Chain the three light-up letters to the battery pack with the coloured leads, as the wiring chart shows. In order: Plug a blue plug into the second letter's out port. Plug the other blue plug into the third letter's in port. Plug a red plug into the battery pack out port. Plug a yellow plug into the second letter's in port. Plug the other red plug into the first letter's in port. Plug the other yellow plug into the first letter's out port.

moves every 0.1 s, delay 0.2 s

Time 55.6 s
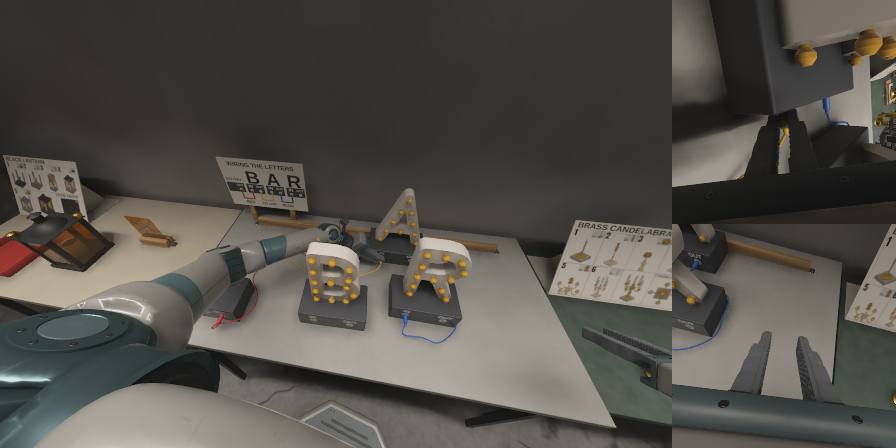C545 R644632298505571571600498495033e649574166 L544686386578563503563423490012e424623336

L498497502501500500518
L497496501
L492491499
L485484497
L475476491501503500500
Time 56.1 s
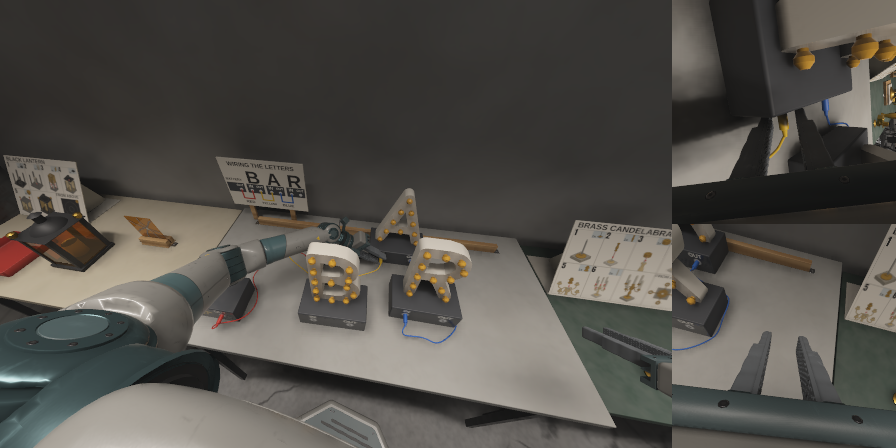C545 R644632298505571571600498495033e649574166 L544685387578563504563423490030e424623336

L465472483501509500500
L456478467503520501500
L450487457506530502500
L446494461510536503500
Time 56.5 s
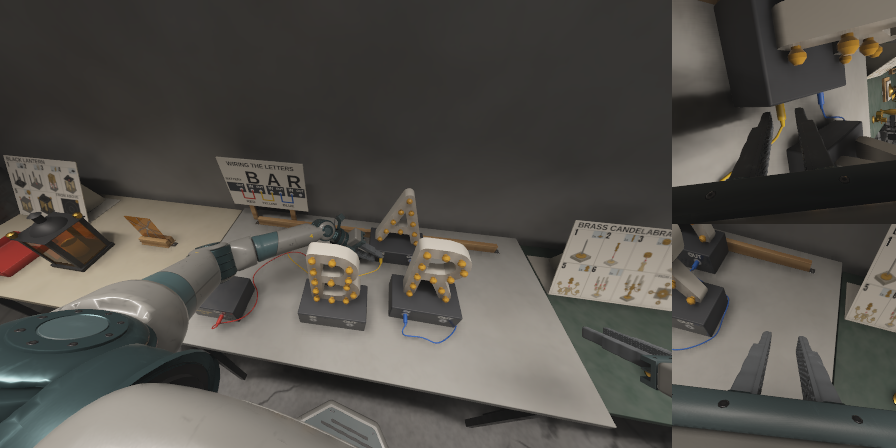C545 R644632298505571571600498495033e649574166 L538679385578563502563423488030e416620336

L444496475513537502503
L439494501518536501500
L436493524521535499500
L435493538524533497500
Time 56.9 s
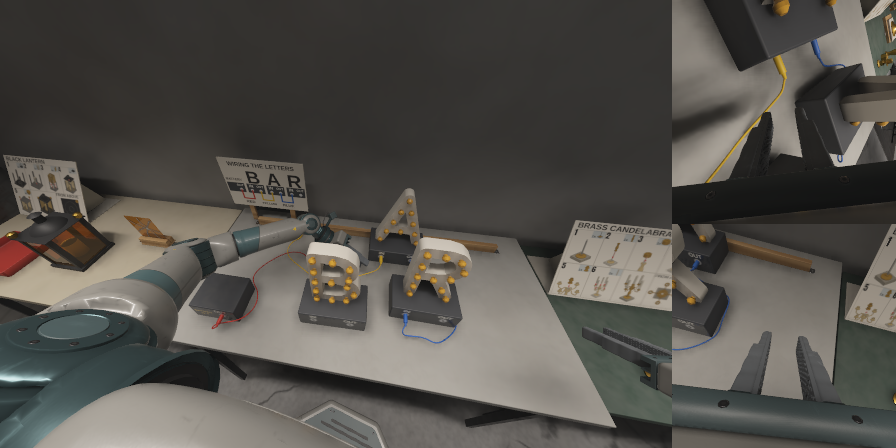C545 R644632298505570571600498495033e650574166 L523676374573566484557428461033e406615336

L436495542525532495500
L439500535526533494500
L442505527526534493500
L444508519526536493500
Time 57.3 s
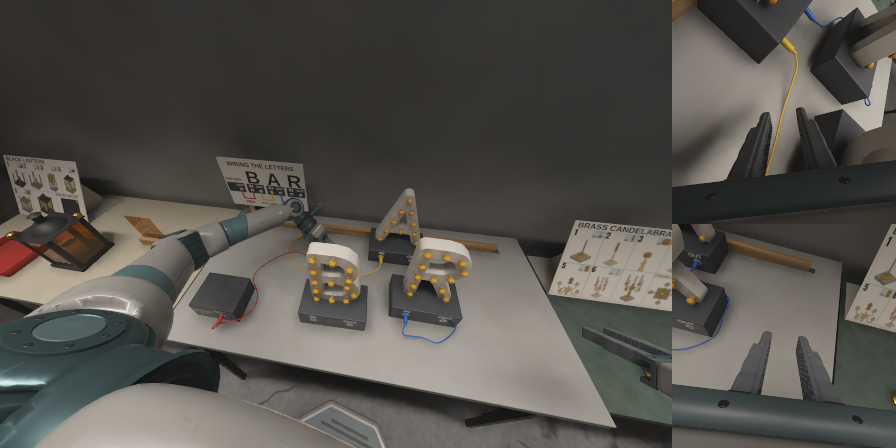C545 R644632298505571571600498495033e650574166 L504675383567570475536440428033e402610338

L444509514525538493500
L443505515524539494500
L443500518523540495500
L443496522523539495500
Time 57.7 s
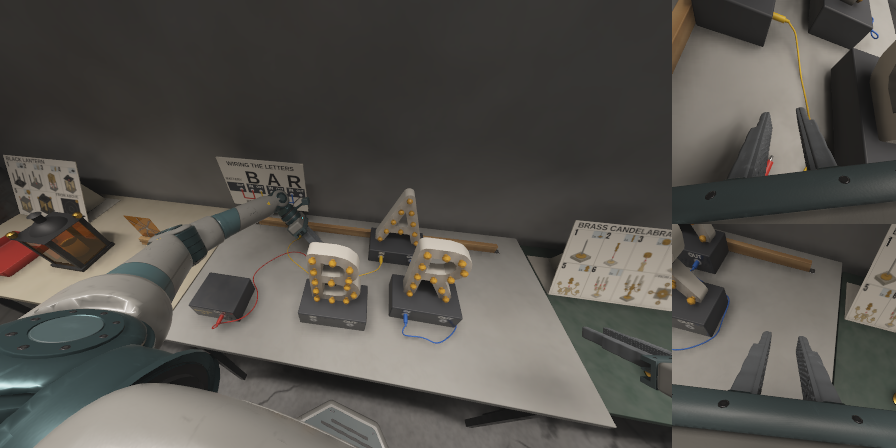C545 R644632298505571571600498495033e650574166 L486677390562572471500462407033e401607339

L445495524522538495500
L454498521519533495500
L466504516515526496500
L482511507509517497500
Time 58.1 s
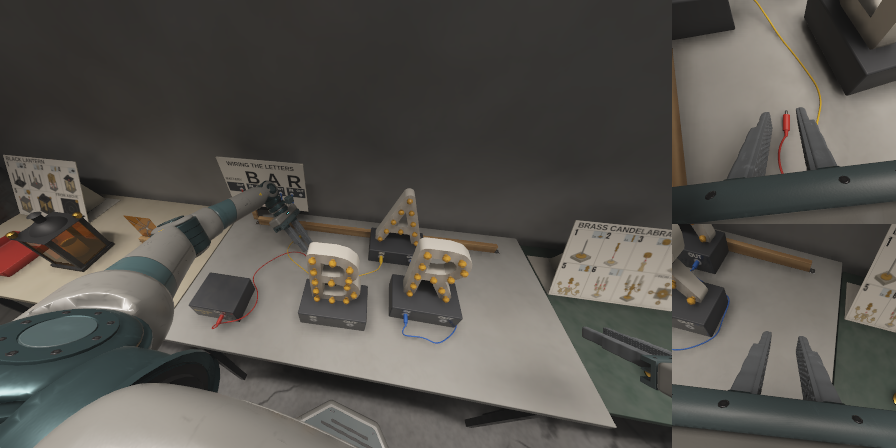C545 R644632298505571571600498495033e650574166 L469677397554577465460486409033e404603343

L494516500505510499500
L500513497
hold
L501503498
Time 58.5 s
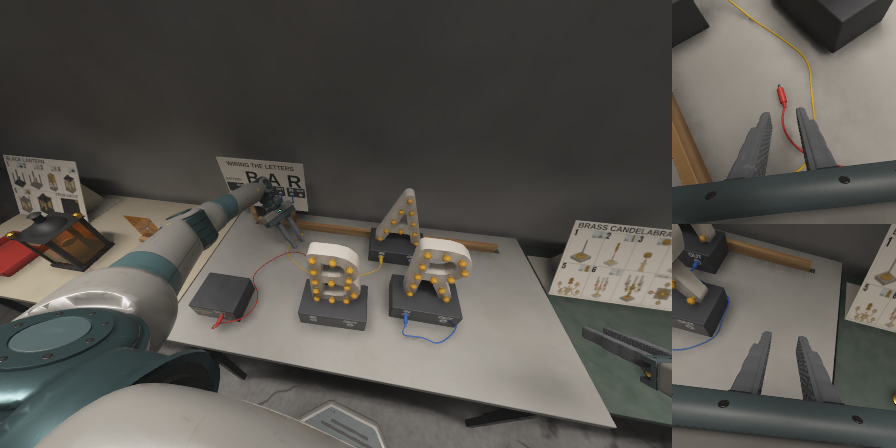C545 R644632298505571571600498495033e650574166 L461679401549579463440499420033e409601346

hold
hold
hold
L507505495500496500500
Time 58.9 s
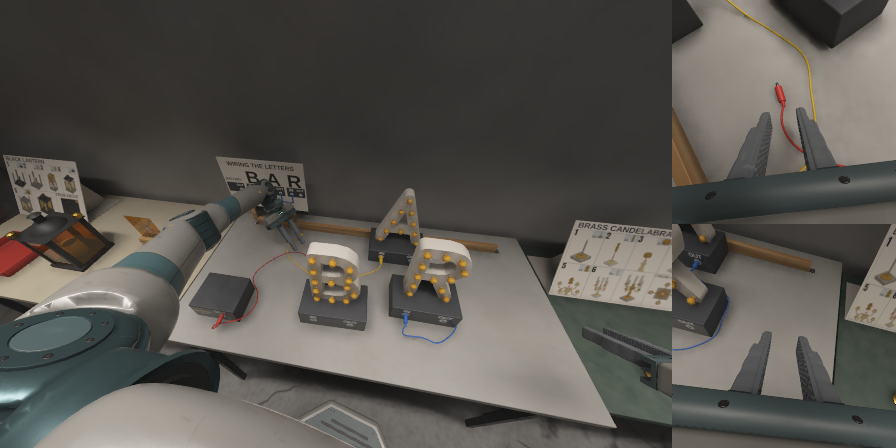C545 R644632298505571571600498495033e650574166 L461681400548580463439500421033e410602346

L514511489501493500500
L522517483501490500500
L525520481501488500500
L523519483500490500500
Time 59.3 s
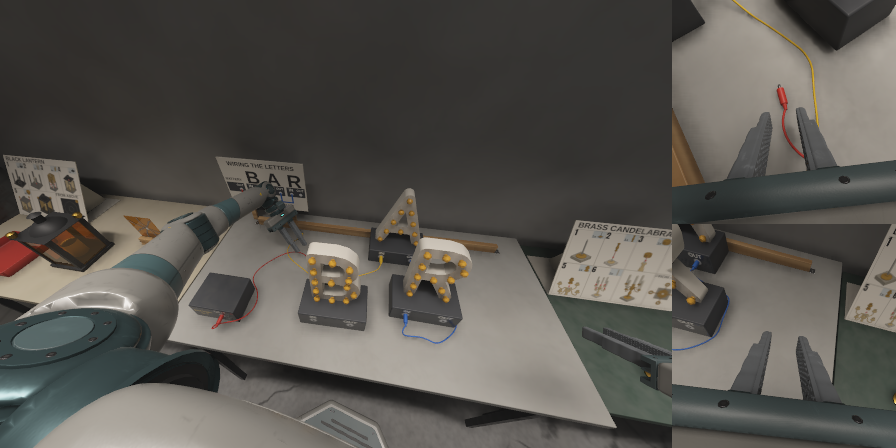C545 R644632298505571571600498495033e649574165 L464684399549580465442500419033e408603345

L519518486500492499500
L515516490
L510515492
L506510495
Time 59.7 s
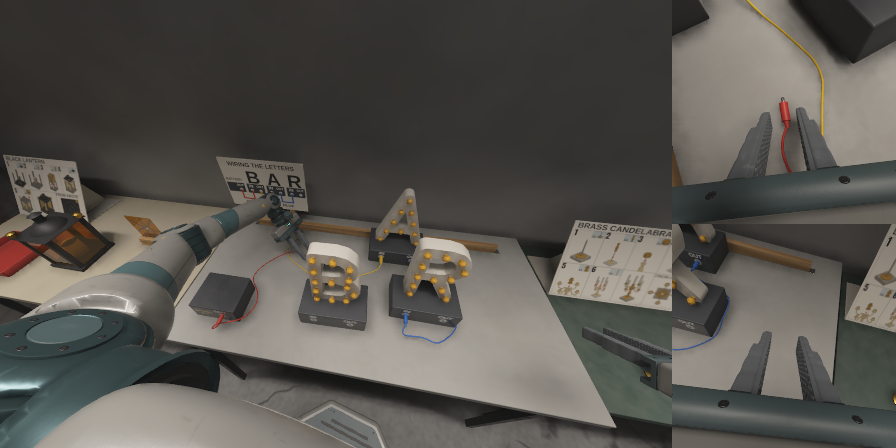C545 R644632298505571571600498495033e650574166 L471690394552580470450500413033e404608340

hold
hold
L500500499500500500467
hold
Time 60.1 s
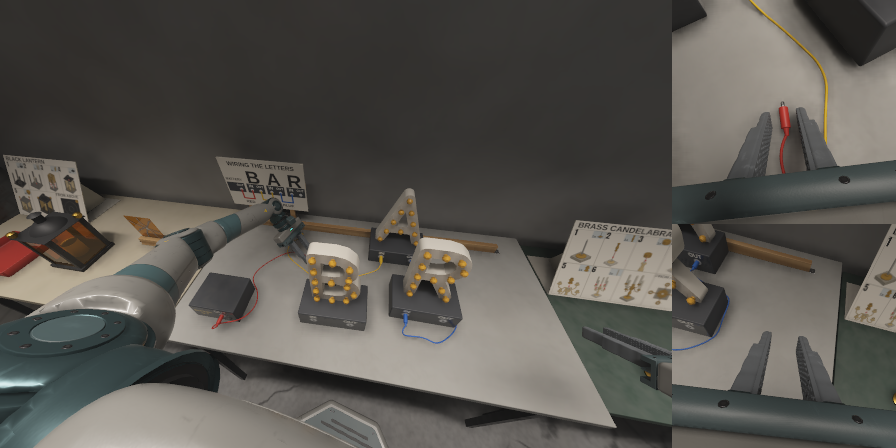C545 R644632298505571571600498495033e650574166 L473693393553580471452500412033e404610339

hold
hold
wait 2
L497488500
L495478499500498500500
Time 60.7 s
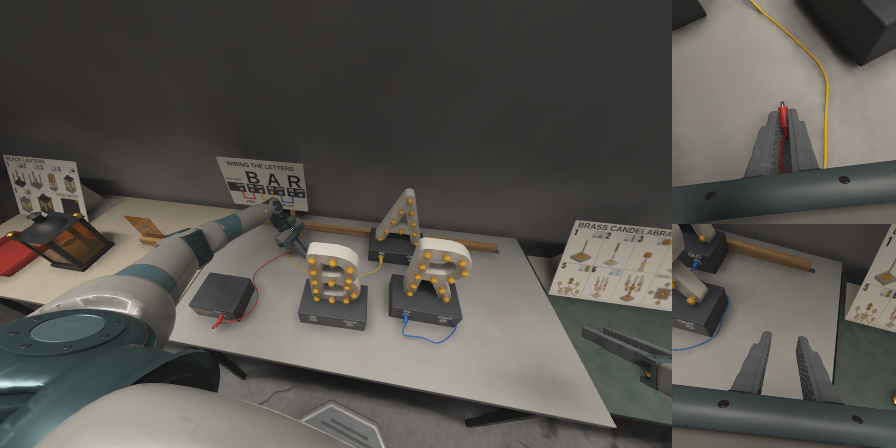C545 R644632298505571571600498495033e650574166 L473693393553580471452500412011e404610339

L492469494501493499500
L491467484502487498500
L489471470503480496500
L489474458504473494500
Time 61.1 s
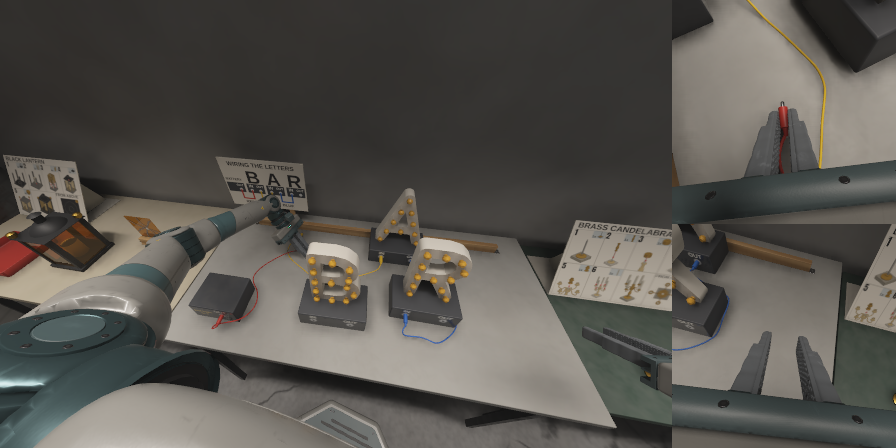C545 R644632298505571571600498495033e649574165 L472687392554580474455501411011e400608338

L488480445503468492500
L487482435502465491500
L486485426499466490500
L484486421496468488500
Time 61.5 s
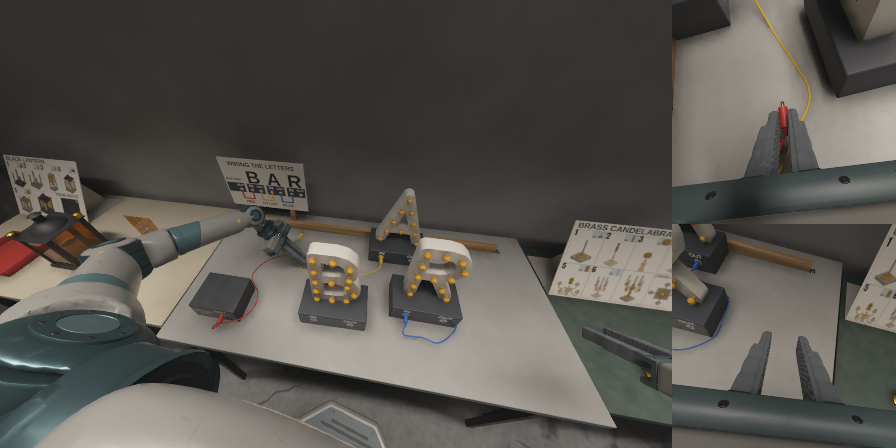C545 R644632298505570571600498495033e650574166 L468681380562579494482507402011e377603324

L484488417492471486500
L483491416489474485500
L487493425488478486500
L492496440488483488500
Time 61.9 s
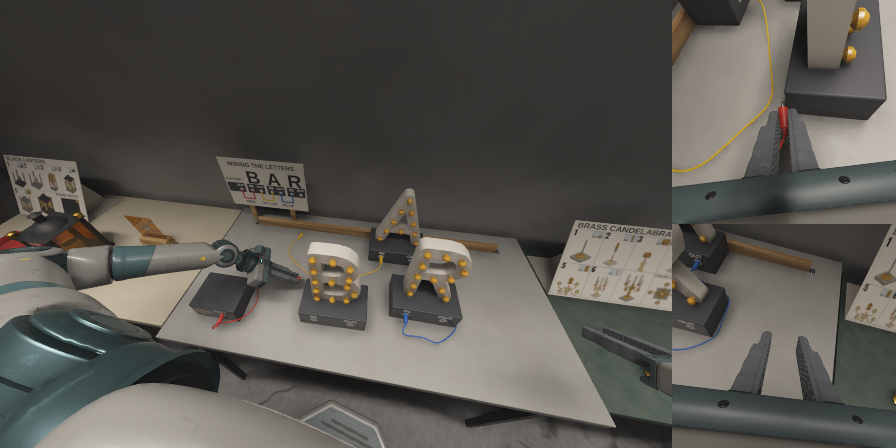C545 R645632298505570571600498495033e650574166 L463677357568571514517503402011e357589308

L497498453489487490500
L500500461490489491500
L502502465490489492500
L504503468490489492500
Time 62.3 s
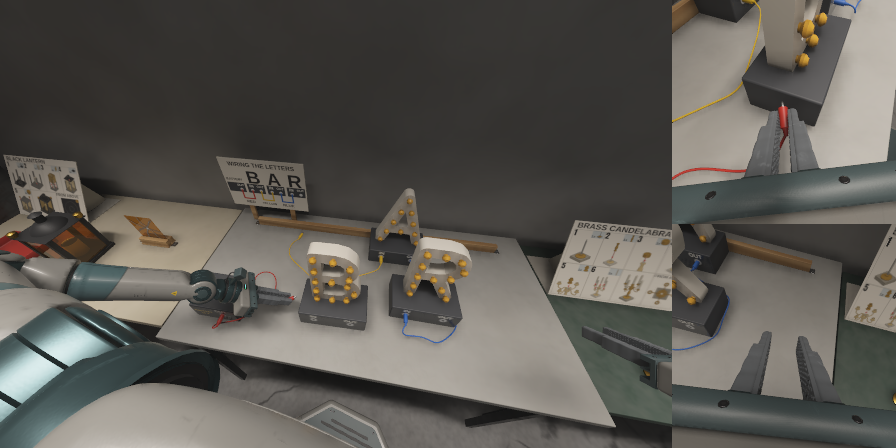C545 R645632298505570571600498495033e650574167 L460677339574565519535488407011e350580300

L505504470489488493500
L508505471489486493500
L513506472487482493500
L515507472486479494500
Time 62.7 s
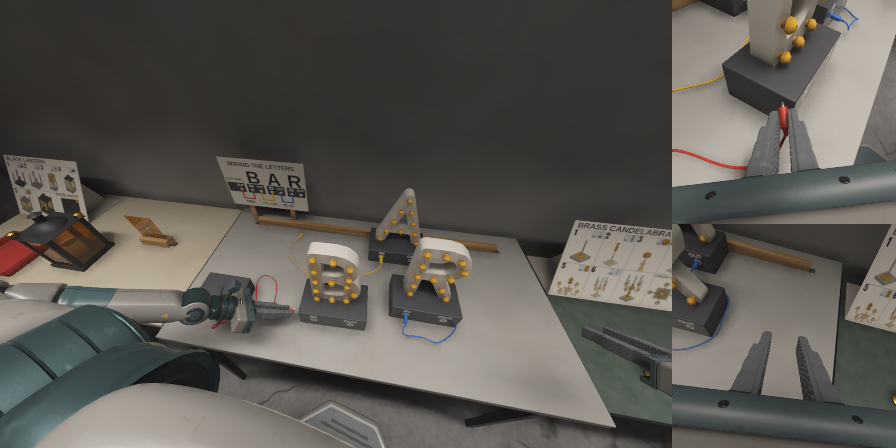C545 R645632298505571571600498495033e650574166 L462678329577561521544474414011e347585290

L517506473486476495500e525568392
L520505472487476495500e538565394
L517504479488475497500e550562394
L516503482489474498500e562558395
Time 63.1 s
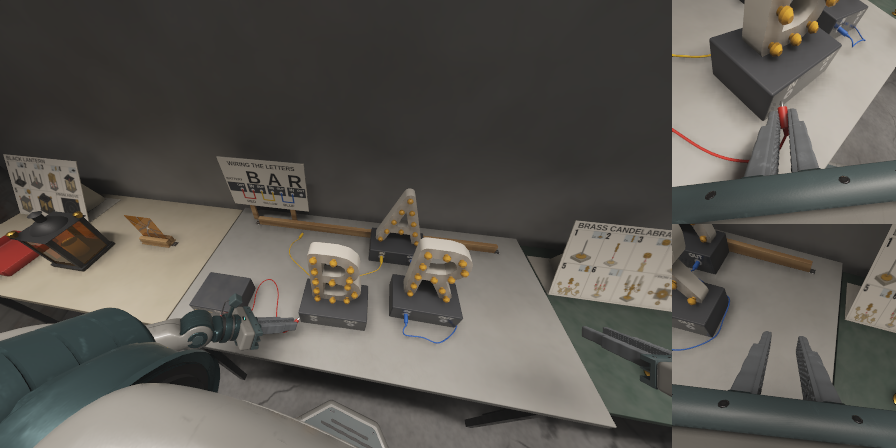C545 R645632298505570571600498495033e651574167 L467680320575559529559459430011e350603263

L516502483489473499500e574552398
L516501483489472499500
L517501485489471499500
L517503487489471499500
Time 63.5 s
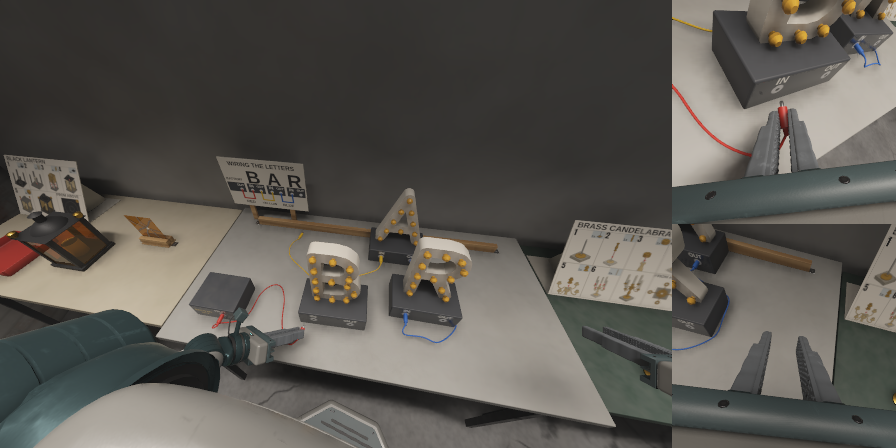C545 R645632298505571571600498495033e650574167 L472681315567562541574451454011e366621231

L515505495491475499500
L511508505494483500500e578523463
L506509510497490500500e554517483
Le531511493
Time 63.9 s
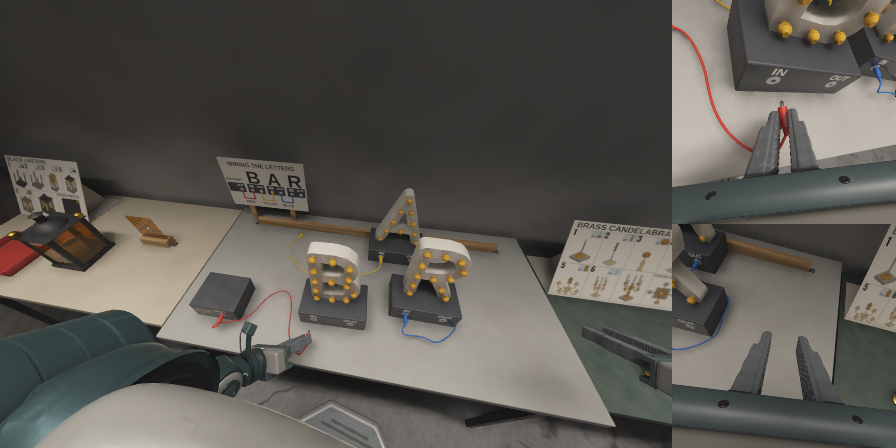C545 R644632299505570571600498495033e650574167 L477682312554566552582446483011e394632206

hold
hold
hold
hold
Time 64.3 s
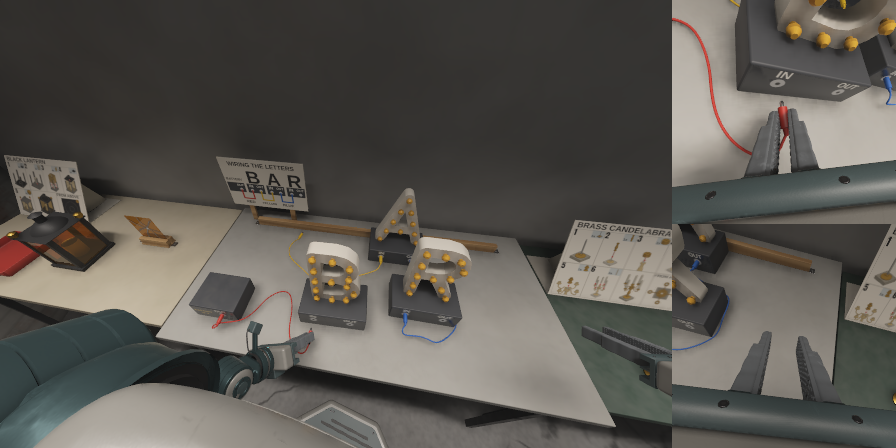C545 R644632299505571571600498495033e650574167 L478684314551567554583446489011e407636201

L500500501
L501502508501499500500e513506501
L502504516502498500500e524511503
L502503521e525514507
